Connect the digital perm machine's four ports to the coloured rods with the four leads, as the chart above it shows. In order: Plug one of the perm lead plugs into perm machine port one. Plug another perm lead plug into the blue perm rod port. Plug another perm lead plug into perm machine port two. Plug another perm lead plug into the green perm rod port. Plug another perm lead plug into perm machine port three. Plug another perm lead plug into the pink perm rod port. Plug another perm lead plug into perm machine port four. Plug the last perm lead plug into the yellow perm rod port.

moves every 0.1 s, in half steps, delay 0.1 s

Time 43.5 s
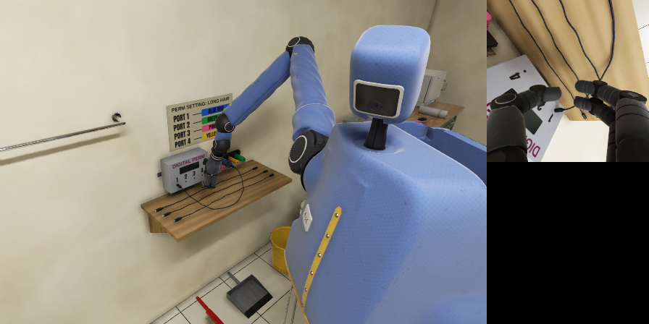C527 R459697564466591525523534409020t500478659i515521660m485521660e560543577

R429522380490442502500
R432524383487442502500
R434522390487446502500
R445518407490454502500
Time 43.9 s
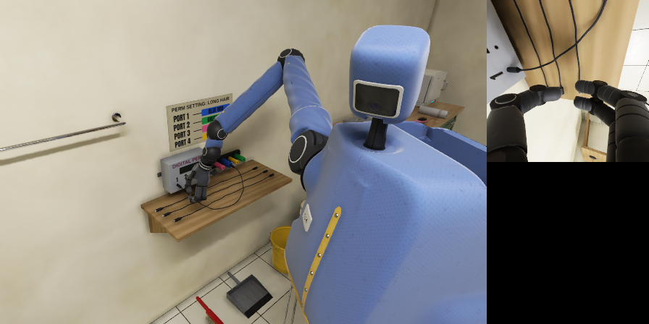C527 R444702539460591503558528424020t500478659i515521660m485521660e553556582

R459514427492466500500
R475506457494480500500
R491500480497490500500
hold
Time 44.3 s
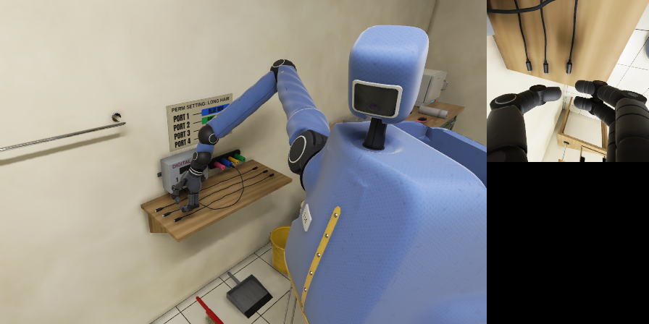C527 R437705529460591493571525434020t500478659i515521660m485521660e548564584

hold
hold
hold
R497518503500500489500
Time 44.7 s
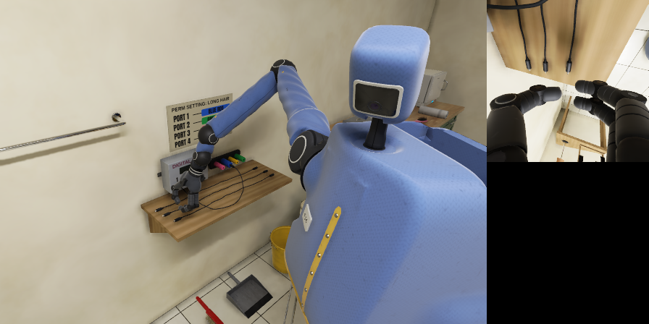C527 R437704529460591492571525434020t500478659i515521660m485521660e548564584

R493540510499498477500
R488558516501498467500
R488564519500498462500
R492564514501500465500
